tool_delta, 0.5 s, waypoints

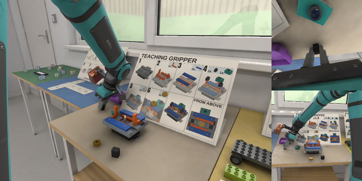R -164 330 679, -41 88 23, -50 0 -86, 16. Camera 351, 0 35 94, 100 1 0

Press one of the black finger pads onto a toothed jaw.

R474502436508506523484
